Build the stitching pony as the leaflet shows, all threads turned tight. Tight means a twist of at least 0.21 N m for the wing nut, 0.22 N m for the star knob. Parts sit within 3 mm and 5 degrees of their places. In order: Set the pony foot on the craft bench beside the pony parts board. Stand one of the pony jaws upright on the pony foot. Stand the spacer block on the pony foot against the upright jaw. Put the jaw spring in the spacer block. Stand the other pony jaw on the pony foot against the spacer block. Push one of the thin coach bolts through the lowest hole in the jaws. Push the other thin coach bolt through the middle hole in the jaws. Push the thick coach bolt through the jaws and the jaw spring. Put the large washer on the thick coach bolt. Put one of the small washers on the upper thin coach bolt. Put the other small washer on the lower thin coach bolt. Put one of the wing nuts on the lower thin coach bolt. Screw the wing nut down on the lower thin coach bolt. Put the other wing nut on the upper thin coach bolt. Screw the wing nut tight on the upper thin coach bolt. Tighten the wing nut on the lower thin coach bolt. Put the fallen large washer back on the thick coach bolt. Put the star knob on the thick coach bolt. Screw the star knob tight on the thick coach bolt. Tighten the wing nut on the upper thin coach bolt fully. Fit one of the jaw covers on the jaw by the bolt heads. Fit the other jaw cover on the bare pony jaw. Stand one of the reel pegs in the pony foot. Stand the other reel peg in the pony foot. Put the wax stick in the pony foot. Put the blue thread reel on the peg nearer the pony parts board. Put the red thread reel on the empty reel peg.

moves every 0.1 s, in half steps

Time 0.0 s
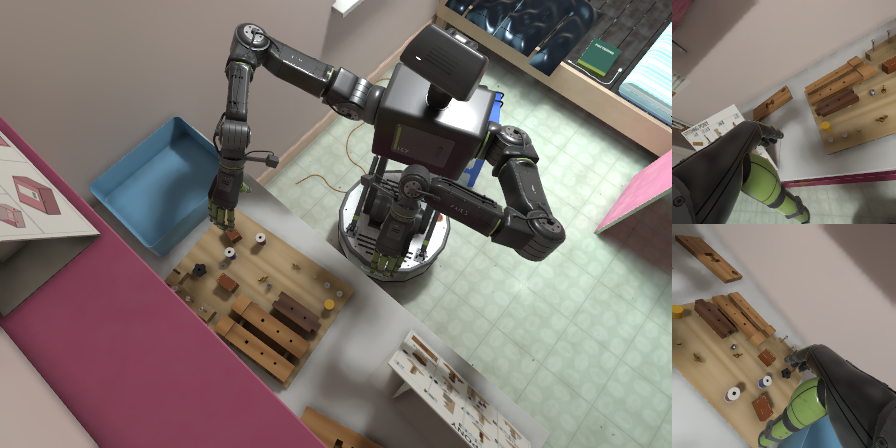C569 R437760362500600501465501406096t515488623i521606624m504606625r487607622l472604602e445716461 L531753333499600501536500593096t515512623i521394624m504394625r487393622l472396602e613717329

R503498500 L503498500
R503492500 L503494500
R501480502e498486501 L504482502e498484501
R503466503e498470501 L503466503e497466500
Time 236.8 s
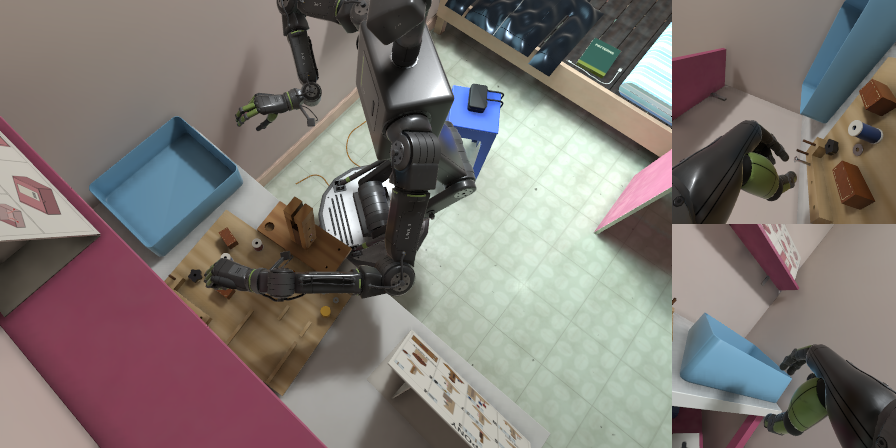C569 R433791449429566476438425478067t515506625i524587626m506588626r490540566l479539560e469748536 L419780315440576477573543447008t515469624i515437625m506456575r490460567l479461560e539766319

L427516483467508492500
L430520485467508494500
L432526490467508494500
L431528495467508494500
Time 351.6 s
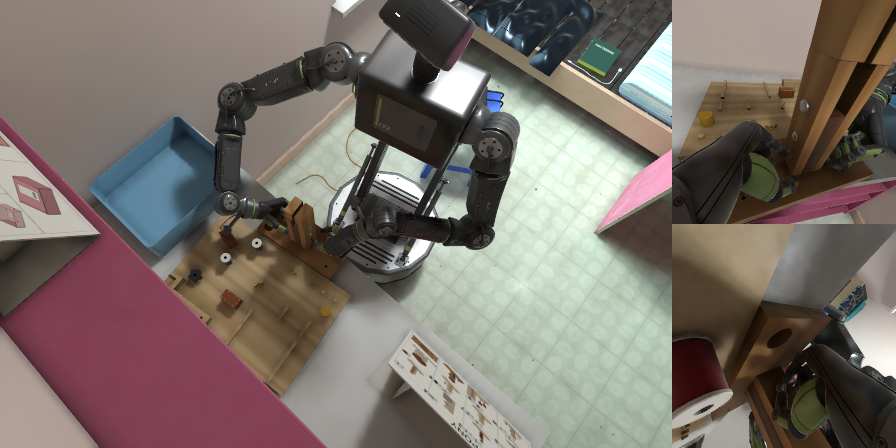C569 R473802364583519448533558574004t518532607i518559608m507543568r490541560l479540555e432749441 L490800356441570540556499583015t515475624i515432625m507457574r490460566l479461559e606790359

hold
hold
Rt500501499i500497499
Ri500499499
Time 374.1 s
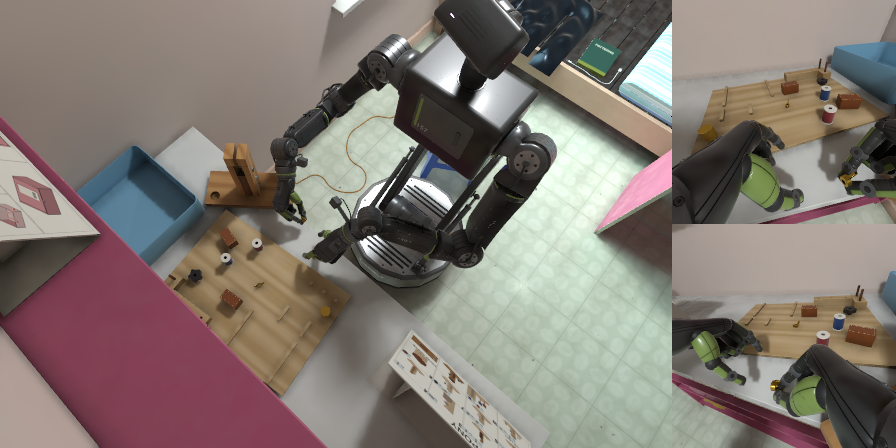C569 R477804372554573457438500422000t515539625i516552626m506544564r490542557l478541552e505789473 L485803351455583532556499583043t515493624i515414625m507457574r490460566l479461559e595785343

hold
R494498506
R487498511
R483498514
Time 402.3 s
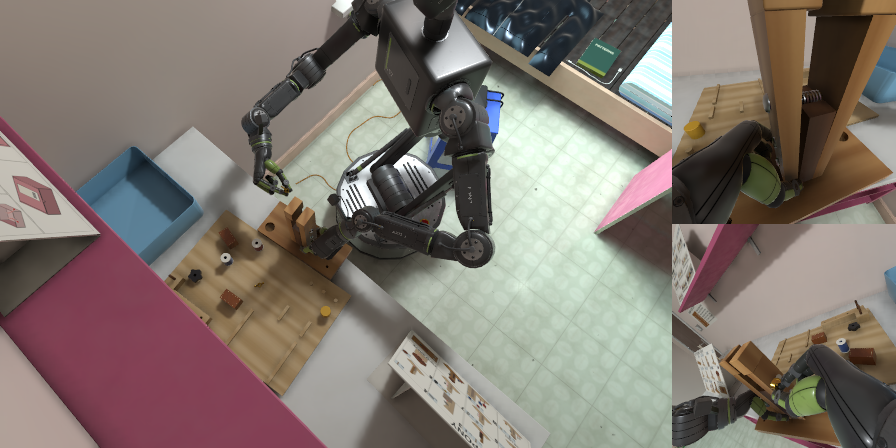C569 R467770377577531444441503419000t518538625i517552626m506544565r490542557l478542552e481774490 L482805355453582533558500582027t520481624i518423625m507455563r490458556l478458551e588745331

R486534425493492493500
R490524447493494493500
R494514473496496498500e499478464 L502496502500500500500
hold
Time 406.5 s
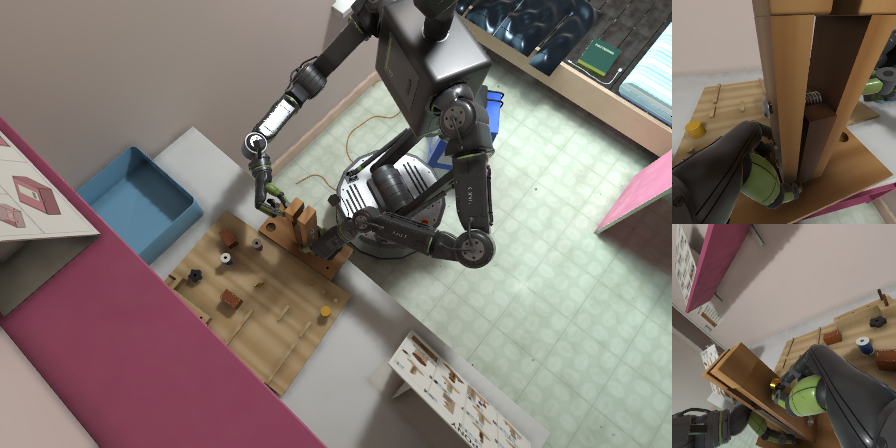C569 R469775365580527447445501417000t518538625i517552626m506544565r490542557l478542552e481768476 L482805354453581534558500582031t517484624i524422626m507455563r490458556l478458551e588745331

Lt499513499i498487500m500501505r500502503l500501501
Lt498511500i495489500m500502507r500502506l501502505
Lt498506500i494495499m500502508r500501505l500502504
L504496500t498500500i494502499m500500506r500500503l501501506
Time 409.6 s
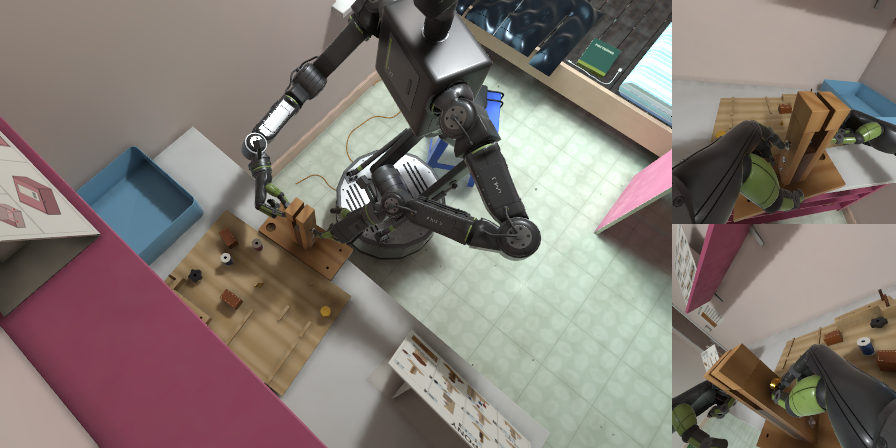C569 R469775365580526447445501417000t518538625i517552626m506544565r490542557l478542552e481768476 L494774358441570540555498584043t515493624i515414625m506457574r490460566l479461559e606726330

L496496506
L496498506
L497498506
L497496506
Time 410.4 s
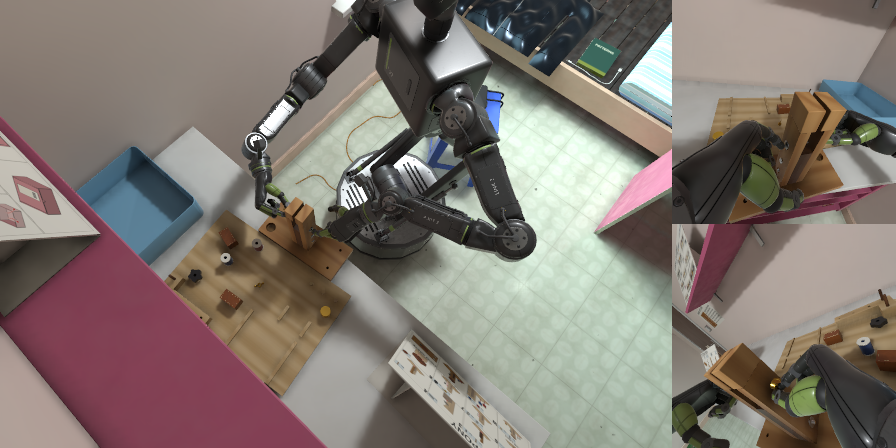C569 R469775365580526447445501417000t518538625i517552626m506544565r490542557l478542552e481768476 L493774359441570540555498584043t515493624i515414625m506457574r490460566l479461559e604727330

hold
hold
R489500511 L508518497
R476506520 L515542493
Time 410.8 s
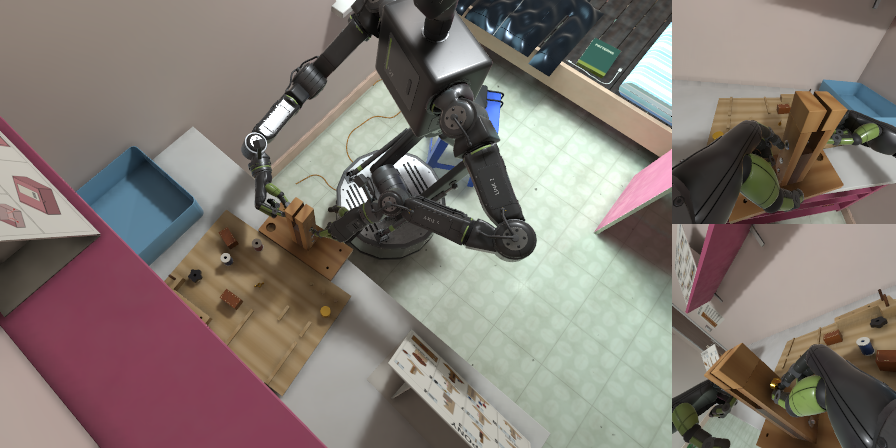C569 R468775365580526447445501417000t518538625i517552626m506544565r490542557l478542552e481768476 L493775358441570540555498584043t515493624i515414625m506457574r490460566l479461559e605727330

R481530516 L512560497
R496554506e509506493 L504562502
R506560499e509504491 L493540507e482520496
R508550497e505500490 L487514513
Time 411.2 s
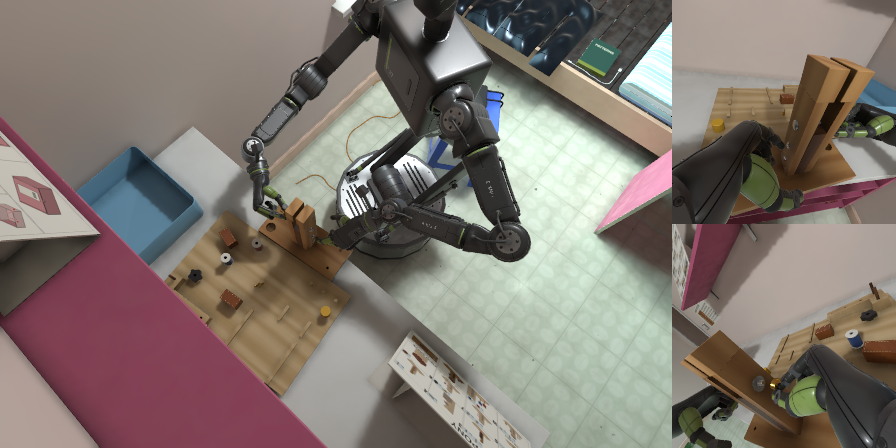C569 R466785367580526447445501417000t518538625i517552626m506544565r490542557l478542552e482769475 L494787358441570540555498584043t515493624i515414625m506457575r490460566l479461559e603731330

R512526495e505498492 L489498509
R517508493e502498496
R517498493e500496498
R510498495e498496498
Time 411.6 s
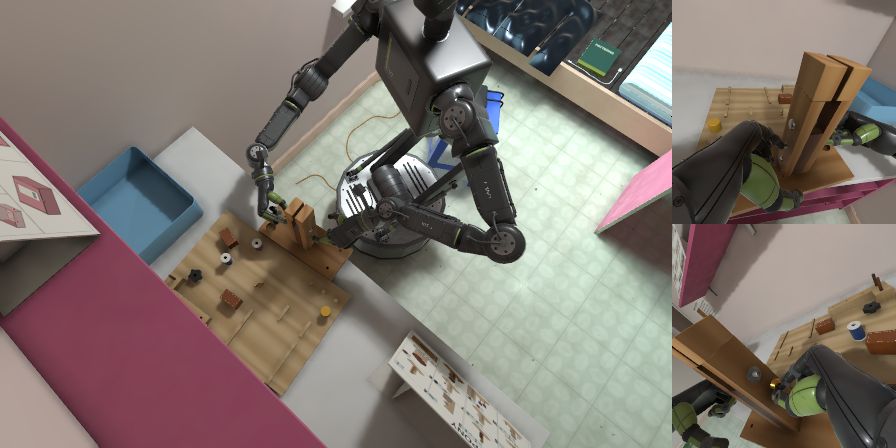C569 R469789365580526447445501417000t518538625i517552626m506544565r490542557l478542552e483769475 L493787359441570540555498584043t515493624i515414625m506457575r490460566l479461559e601732330

Re498498498
R502498502
hold
hold
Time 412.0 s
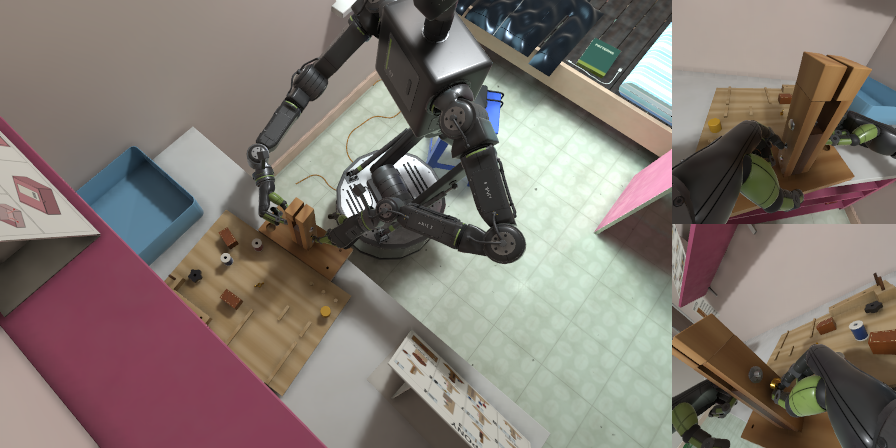C569 R469789365580527447445501417000t518538625i517552626m506544565r490542557l478542552e482769475 L493787359441570540555498584043t515493624i515414625m506457575r490460566l479461559e601732330

hold
R485500513500500502500 L513500493
R472502524502498504500 L521506484498502498500
R474510522505494514500 L508526483495502494500
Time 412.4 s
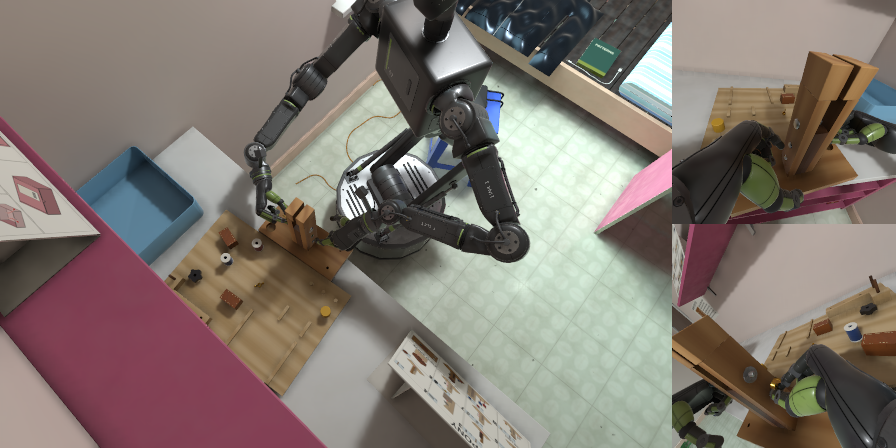C569 R466789367580528447445501417000t518538625i517552626m506544565r490542557l478542552e481768475 L495788357442571540555498583043t515493624i515414625m506457575r490460566l479461559e604730330

R487520515510492523500 L487546483489502489500
R497522510514492527500 L471558482487502487500
R499518510514494529500 L465556481489502487500
R501512512514496529500 L469544487491502489500
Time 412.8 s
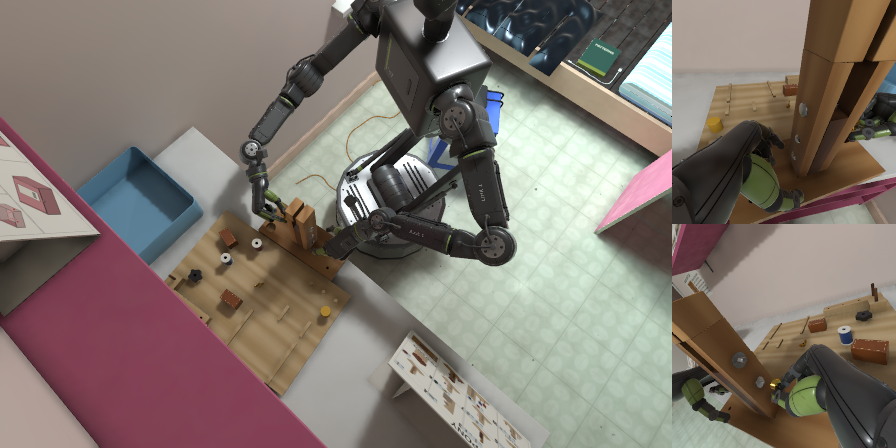C569 R464795369576547455450499414000t518538625i517552626m506544565r490542557l478542552e478765476 L490800352449579535556499583043t515493624i515414625m506457575r490460566l479461559e596738330

R501510514514498529500 L476530496493500493500
R499512510513502531500 L488514499
R502518502514506529500e485484513 L498502502498500498500
R507528491510506521500e494488497
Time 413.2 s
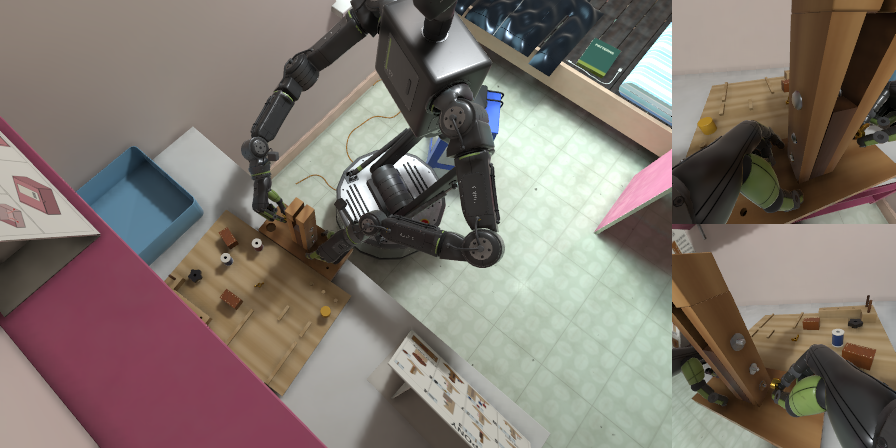C569 R464799371563567461449497414000t518538625i517552626m506544565r490542557l478542552e475763480 L487805351452582533557500582043t515493624i515414625m506457575r490460566l479461559e592741330

R507532485507506515500
R507522489
hold
R502498504500500502500
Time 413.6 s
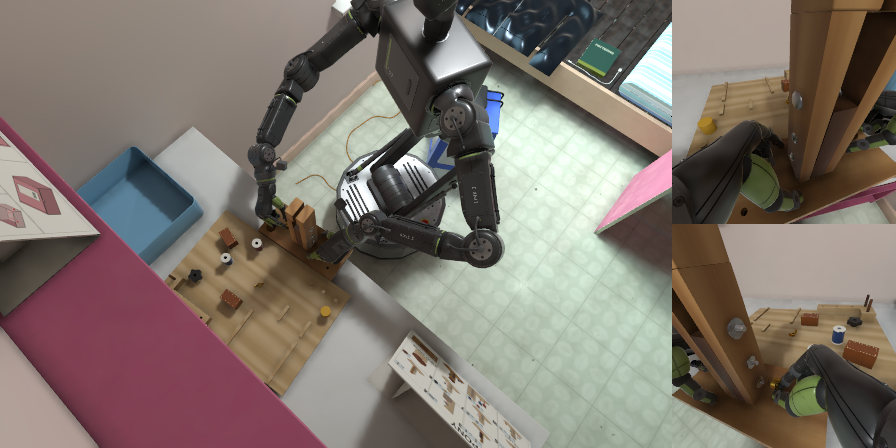C569 R464804368557572462447496415000t518538625i517552626m506544565r490542557l478542552e476762478 L487805351453582533557500582043t515493624i515414625m506457575r490460566l479461559e592741330

hold
hold
R504498500496498502500 L487496511
R504500496494498505500 L476496518
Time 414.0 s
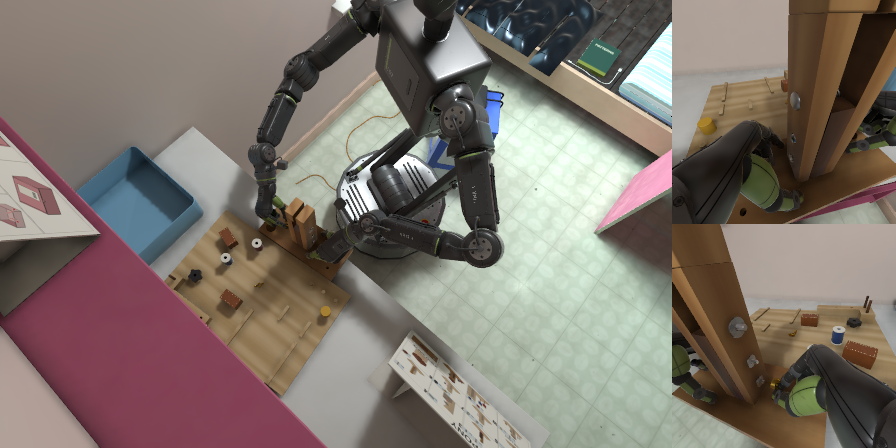C569 R464804368556573461448495415000t518538625i517552626m506544565r490542557l478542552e476763479 L486805352452582533557500582043t515493624i515414625m506457575r490460566l479461559e591742330

R504500496493498507500 L474496520
R506498499493496507500 L483498515
R508498499494496505500 L491498509
R510496497
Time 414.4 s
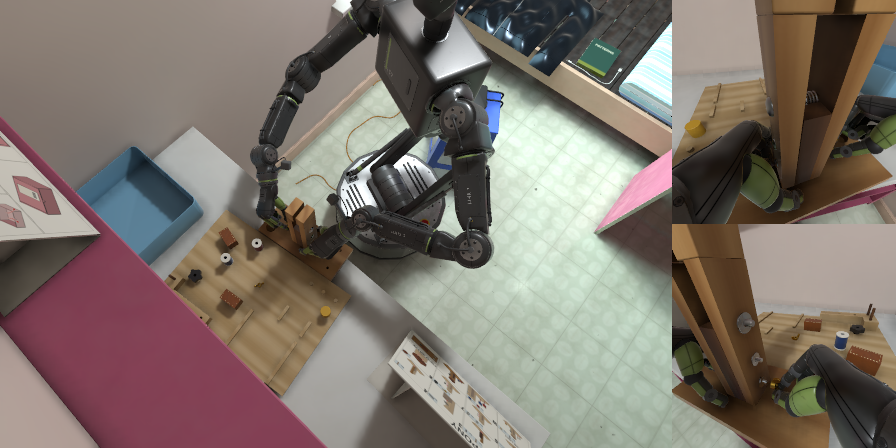C569 R465805367554574459450488414000t518538625i517552626m506544565r490542557l478542552e477764479 L482805355453582533557500582043t515493624i515414625m506457574r490460566l479461559e587745331

R508496499 L502496502500500502500
R504498500 Lm501500500
hold
hold
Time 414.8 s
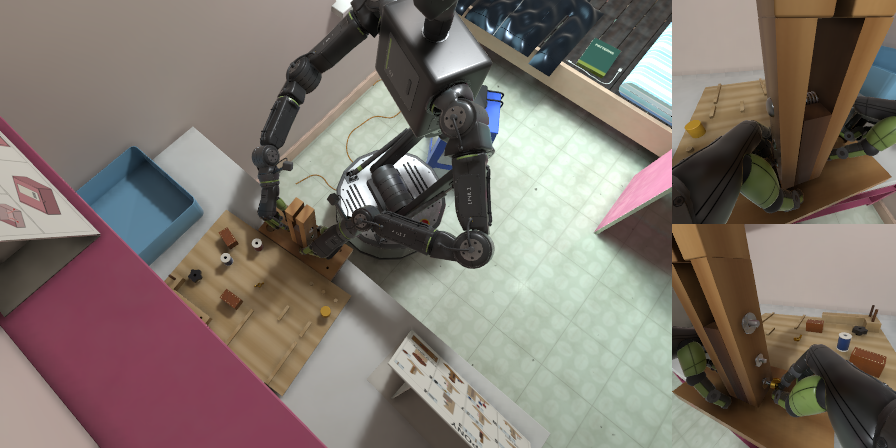C569 R466805367554574459451488414000t518538625i517552626m506544565r490542557l478542552e477765478 L482804355452581533557500582043t515493624i515414625m506457575r490460566l479461559e587745331

R500496504500500502500
R502496504500502502500
R504496502
R506498501
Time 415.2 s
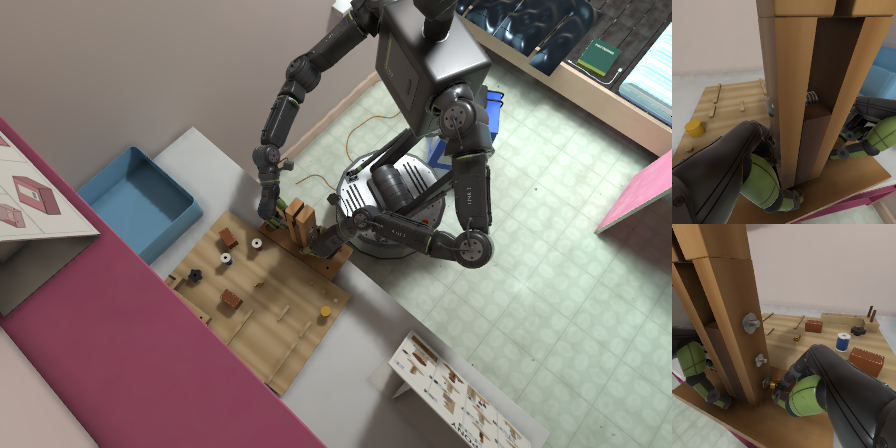C569 R466805367553574458450488414000t518538625i517552626m506544565r490542557l478542552e477765479 L482804355452581533557500582043t515493624i515414625m507457575r490460566l479461559e587745331

R508498499
R508498497
R506498497
R506498499
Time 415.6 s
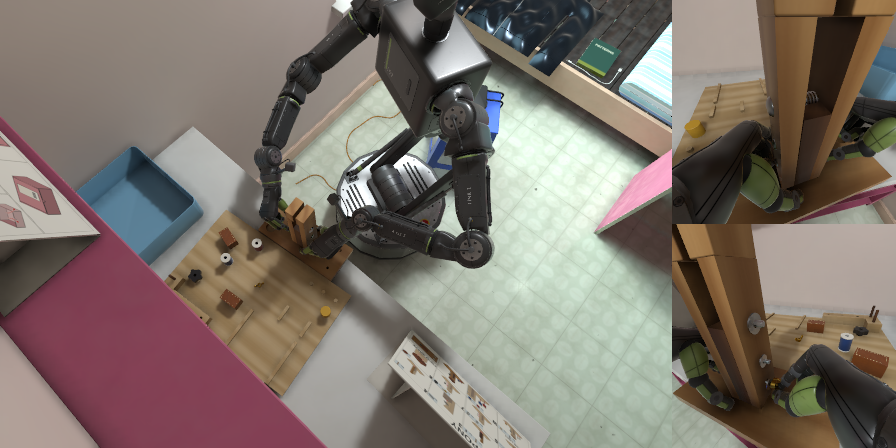C569 R468805366553574458450488414000t518538625i517552626m506544565r490542557l478542552e477765478 L482804355452581533557500582043t515493624i515414625m507457575r490460566l479461559e587745331

R506496501
R506496501
hold
hold
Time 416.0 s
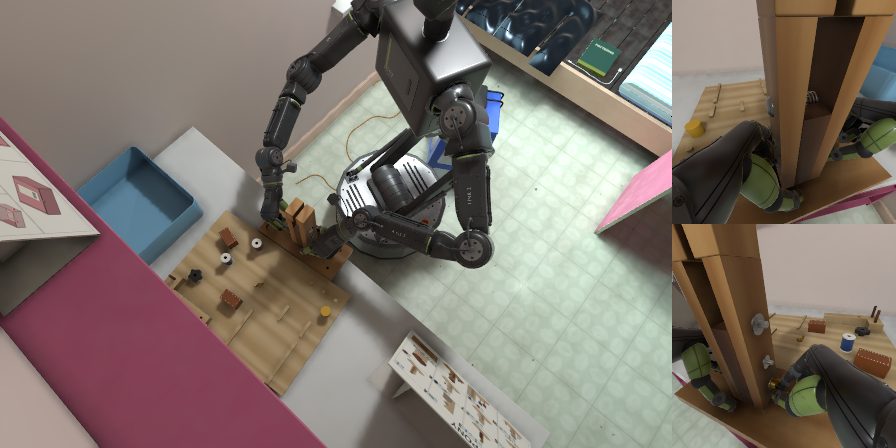C569 R468805365553574458450488414000t518538625i517552626m506544565r490542557l478542552e477765478 L482804355452581533557500582043t515493624i515414625m507457575r490460566l479461559e587745331

R502498502
hold
hold
Rt500507498 Lt500497500i500503500
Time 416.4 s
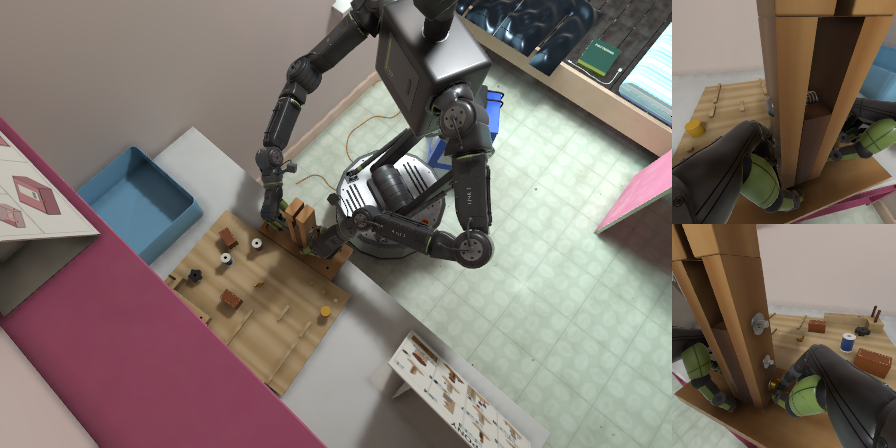C569 R468805365553574458450488414000t518538625i517552626m506544565r490542557l478542552e477765478 L482804355452581533557500582043t515493624i515414625m507457574r490460566l479461559e587745331

Rt500503499i501497499 Lt500495500i500506500
Rt500499500i500501500 L500498502t500495500
Rt500497500i500503500 Lt500495500i500505500
Rt500495500i499504500 Lt500496500i500505500
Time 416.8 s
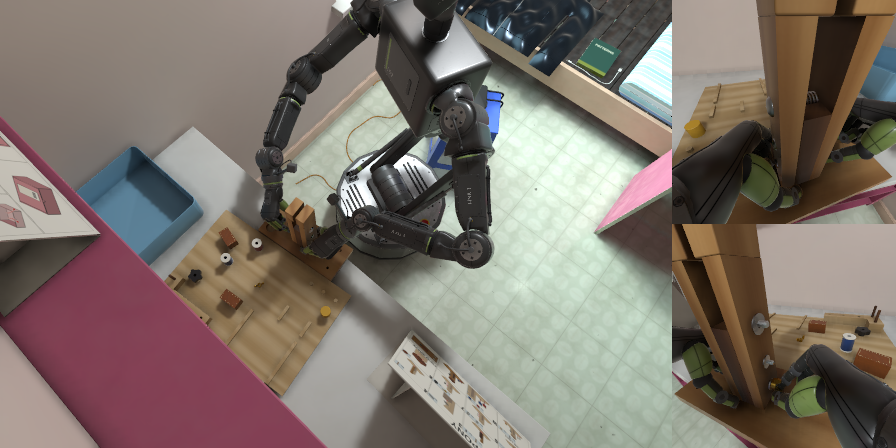C569 R469805365553574458450488414000t518536625i517554626m506544565r490542557l478542552e477765478 L482805355452581533557500582034t515487624i515420625m507457574r490460566l479461559e587745331

Rt499487499i498514499m500500502r500500502l500499502 Lt500496500i500505500
Rt498477500i498525500m500500504l500498504 Lt500497500i500499500
Rt498479500i499525500m500500505r500498506l500500503 Lt500496500i500499500
Ri500516500m500500504l501499504 Lt500500501i500502500
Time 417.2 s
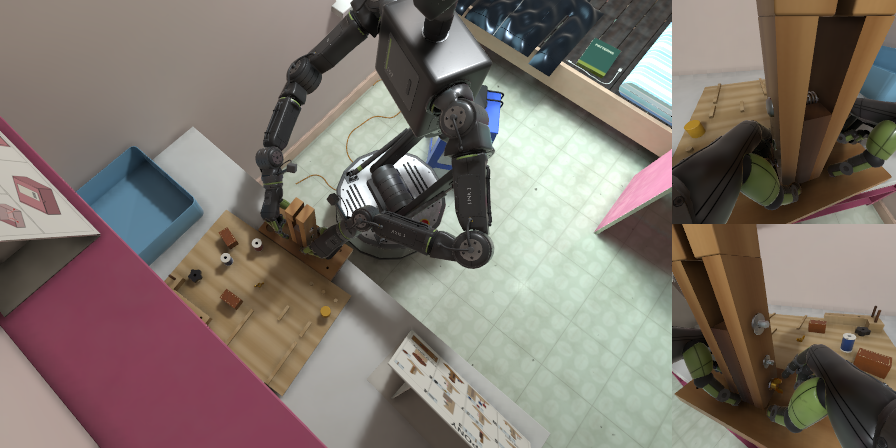C569 R469805365553574458450488414032t516515625i515579626m506544569r490541561l478540555e477765478 L481804355452581533557500582031t515484624i515421625m507457574r490460566l479461559e587745331

Rm500500505r500500503l501499504 Lt500496500i500507500m500500499r500500499l500500499
Rr500500502 Lt501492499i501511499m500500497r500500497l500500497
Rm500500503r500500502 Lt501489498i501512498l501500497
Lm500500497r500500497
Rr500500502 Lt501488498i501513498m500500497r500500497l501499498
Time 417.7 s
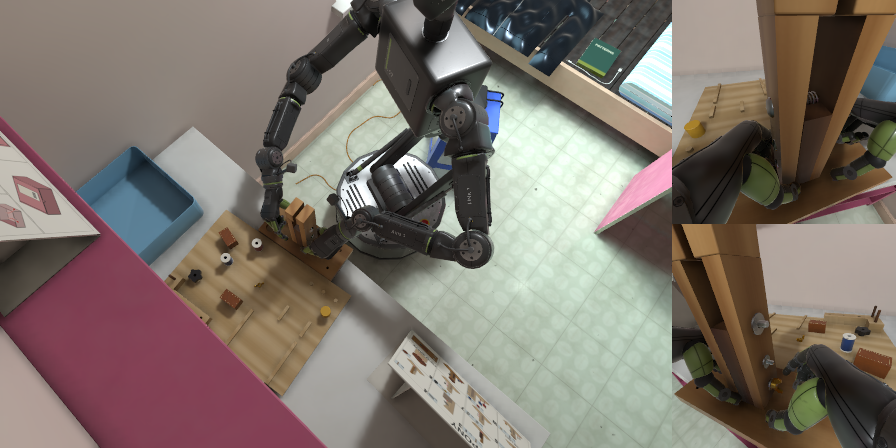C569 R468805365553574458450488414037t515511625i515582625m506544574r490540565l479539559e477765478 L481805355452581533557500582028t515483624i515423625m507457571r491460563l479461556e587745331

Lm500500497l500500498
R505496508502504498500 Lm500500497r500500497l500500498
R511496517505508492500 Lm500500497r500500497l500500498
R510494519505512488500
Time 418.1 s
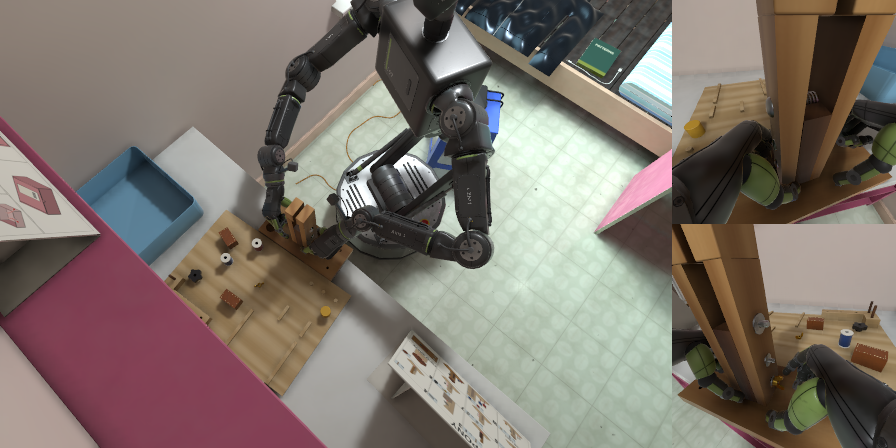C569 R470805367554573458446492416037t515511625i515582625m506544574r490541566l479539559e476765480 L481805355452581533557500582028t515483624i515423625m507457567r491460559l479460554e587745331

R509496515505512488500 Lm500500497r499499498l500499498
R509494509505512488500
R509494509505514488500
R507494509507516485500 Lm500499498r500499498l500499499
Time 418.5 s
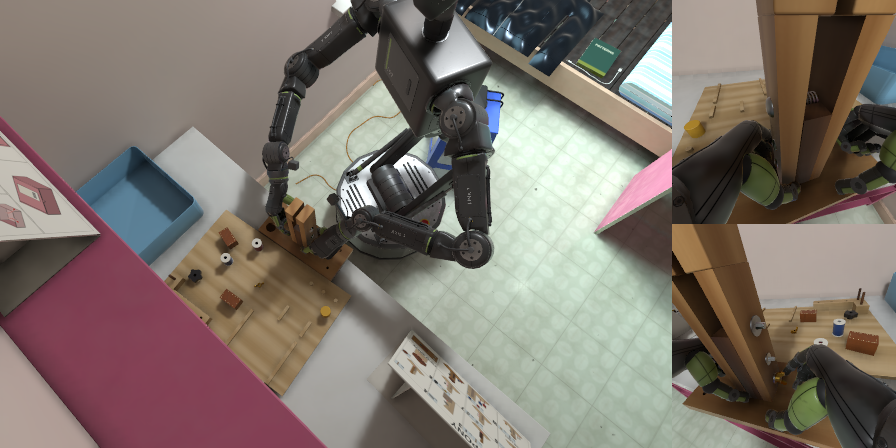C569 R472804369556570455437500422037t515511625i515582625m506544574r490541566l479539559e475765484 L481805355452581533557500582028t515483624i515423625m507456565r490459558l479459552e587745331

R507494507508520481500
R508492505510522481500
R507492507510522479500e498496502 Lm500499499r500498499
R506492503510524479500
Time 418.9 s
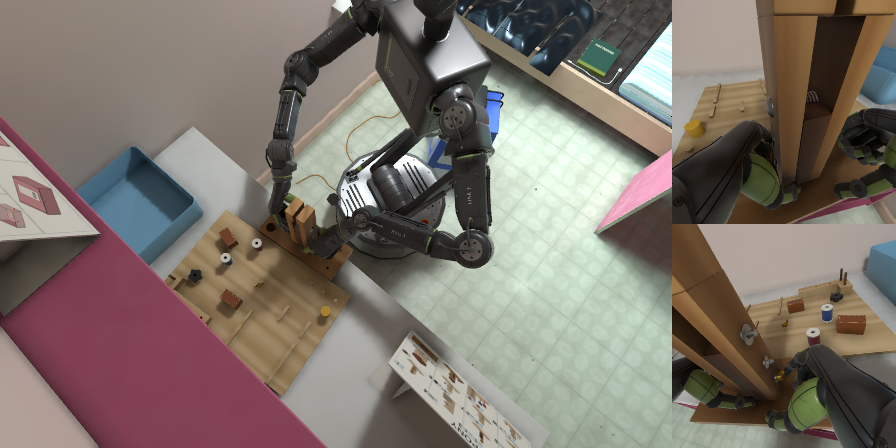C569 R473803369559564451427516434037t515511625i515582625m506544574r490541566l479539559e475765485 L481805355452581533557500582029t515483624i515423625m507455563r490458556l478458551e587745331

R506492501510524479500 L500498504
R506492499510522479500
R504492496510522479500 L502500504
R502492496512522479500
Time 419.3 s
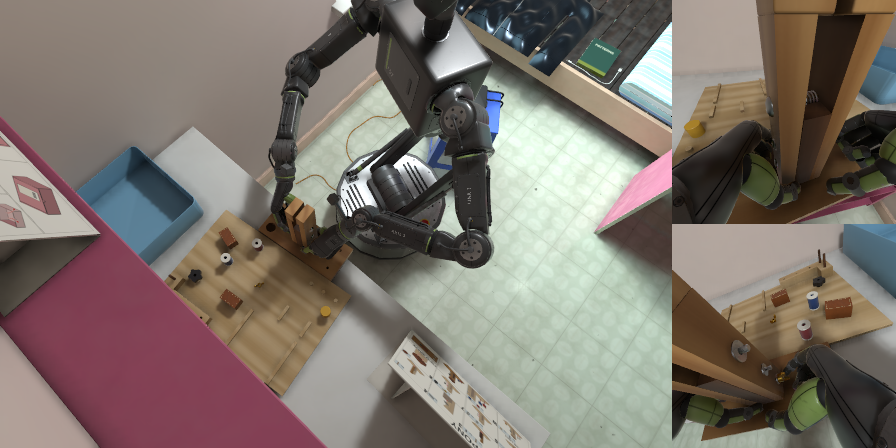C569 R474801368559559445420533449037t515511625i515582625m506544574r490541566l479539559e476766484 L481805355452581533557500582029t515483624i515423625m507455563r490457556l478458551e587745331

R502492496512522479500 L502502504
R502494500507516485500
R502496502503508494500
hold
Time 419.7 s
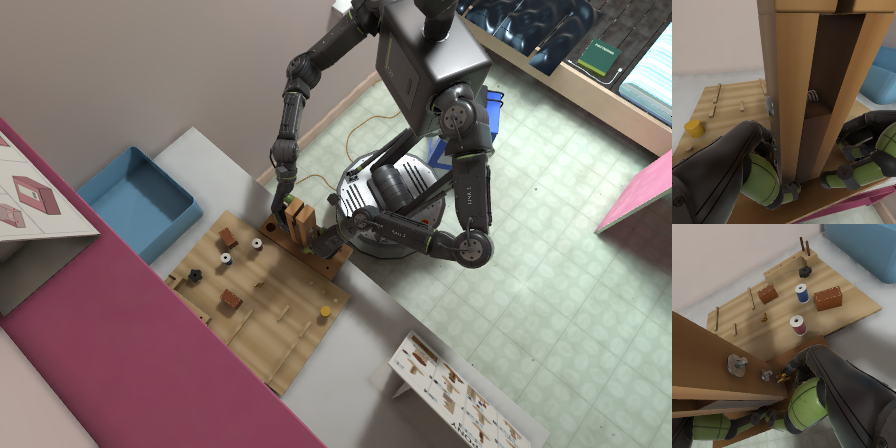C569 R474800367559556442419542459037t515511625i515582625m506544574r490541566l479539559e477766482 L481805355452581533557500582029t515483624i515423625m507455563r490457556l478458551e587745331

hold
R505502508
R511506515498498500500
R514504519 Lt500489499l500500499
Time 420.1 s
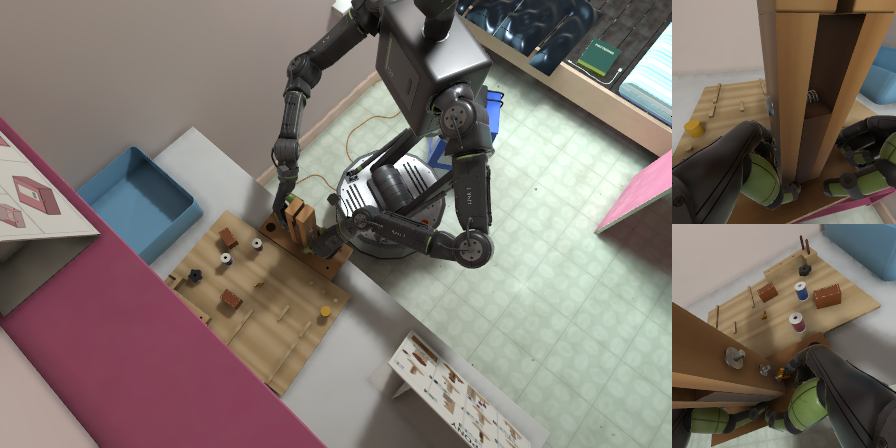C569 R476802369559556442420542458037t515511625i515582625m506544574r490541566l479539559e477767483 L481805355452581533557500582029t515483624i515423625m507455563r490457556l478458551e587745331

R512498521
R512492521
R510486519
R509480515i499495500
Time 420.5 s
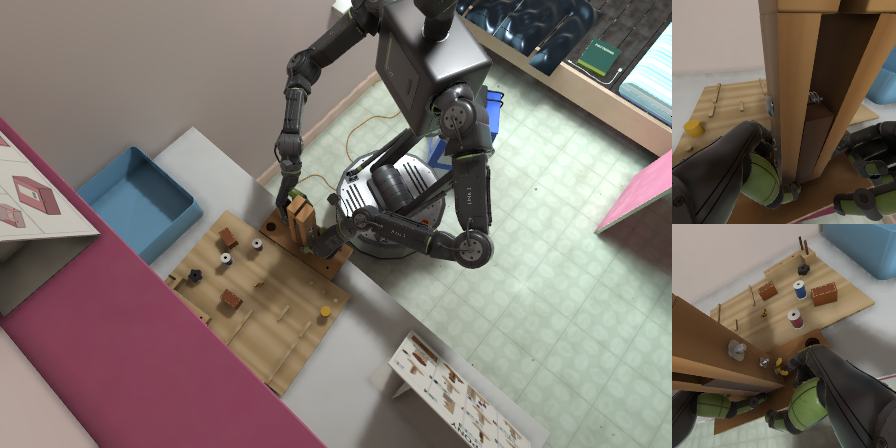C569 R478800372559556442420542458039t516511625i515586625m506544574r490541566l479539559e477768487 L481805355452581533557500582029t515483624i515423625m507455563r490457556l478458551e587745331

R505476508i499493500
R502474502e488486497
R498474496i500491500
R495474492i501491500
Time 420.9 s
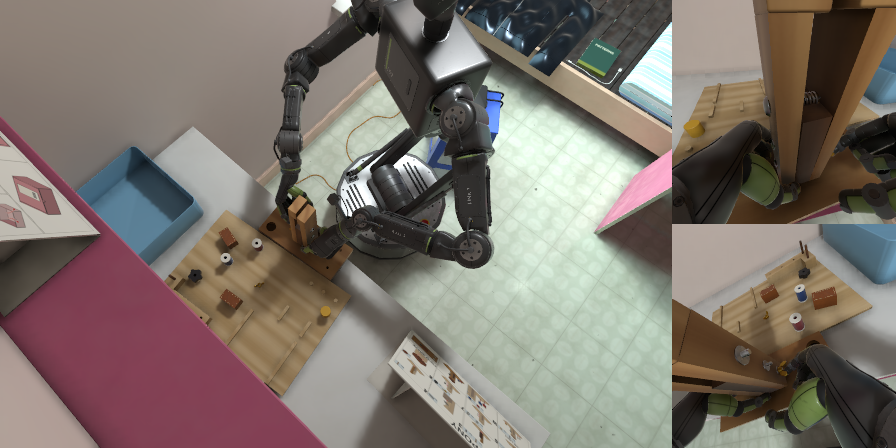C569 R477796372560556442420542458039t516511625i513585625m506544574r490541566l479539559e475766487 L482805355452581533557500582029t515483624i515424625m507455563r490457556l478458551e587745331

R493478487i502490500
R491490485500500500500i502491500 L500502502
R487498485i501501500
R487506485i500505500
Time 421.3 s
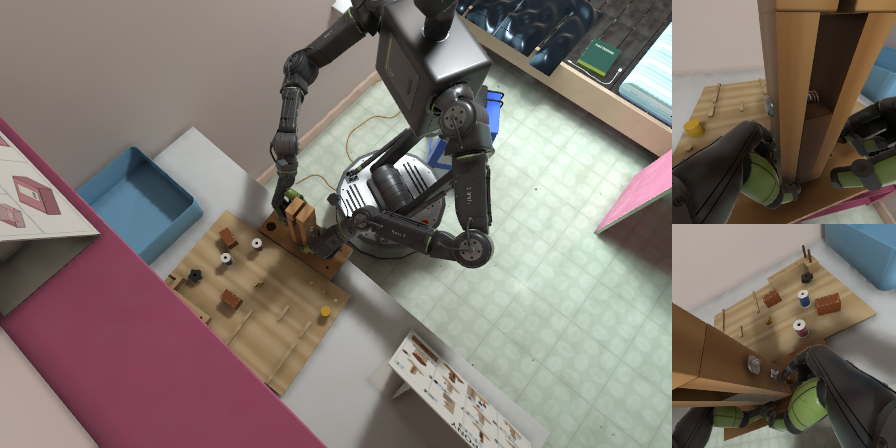C569 R475794368560556442420542458035t516512625i515578625m506544574r490541566l479539559e475764483 L481805355452581533557500582029t515483624i515424625m507455563r490457556l478458551e587745331

R491512487
R495516494
R498516498
R500510500
